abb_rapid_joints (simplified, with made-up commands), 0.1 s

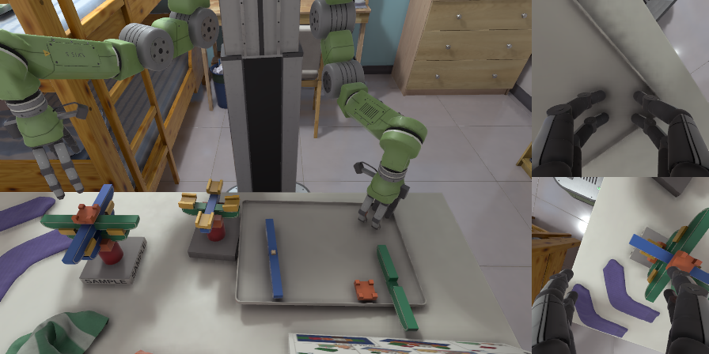R joints 35 -6 85 34 118 150 60, 447 -456 226, 0 1 -100, 92 39 0, 126, tips 18 -74 147, 18 74 147, -18 74 147, -18 -74 147. L joints 10 -8 37 71 138 124 79, 472 264 23, 1 -1 -100, -67 74 -1, 37, tips 19 25 147, 18 -28 146, -18 -24 146, -18 24 146. Torso joints 727. Base. Camera 1000 -44 688, -73 3 -69, 6 100 -3
T_ROB_R: MoveAbsJ [35.2,-6.3,85.4,34.5,118.3,150.2,60.2], v10, fine, tool0;
T_ROB_R: g_MoveTo 126.1;
T_ROB_R: Set_thumb [18.4,-73.8,146.7];
T_ROB_R: Set_index [18.4,73.7,146.7];
T_ROB_R: Set_middle [-18.4,73.7,146.7];
T_ROB_R: Set_ring [-18.4,-73.7,146.7];
T_ROB_L: MoveAbsJ [10.3,-8.2,37.2,71.0,137.7,123.9,78.8], v10, fine, tool0;
T_ROB_L: g_MoveTo 37.4;
T_ROB_L: Set_thumb [18.8,25.1,146.5];
T_ROB_L: Set_index [18.4,-28.4,146.2];
T_ROB_L: Set_middle [-18.4,-24.4,146.5];
T_ROB_L: Set_ring [-18.4,24.4,146.3];
Set_torso [727.4];
Set_base [0.0,0.0,0.0];

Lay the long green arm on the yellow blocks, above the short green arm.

T_ROB_R: MoveAbsJ [35.1,-6.2,85.5,34.3,118.2,150.2,60.2], v10, fine, tool0;
T_ROB_R: Set_index [18.4,73.6,146.7];
T_ROB_R: Set_middle [-18.4,73.6,146.7];
T_ROB_L: MoveAbsJ [12.1,-9.7,37.4,71.7,137.2,123.6,77.2], v100, fine, tool0;
T_ROB_L: g_MoveTo 33.9;
T_ROB_L: Set_thumb [18.8,25.2,146.6];
T_ROB_L: Set_index [18.4,-24.8,146.6];
T_ROB_L: Set_middle [-18.4,-24.8,146.5];
T_ROB_L: Set_ring [-18.4,24.8,146.4];
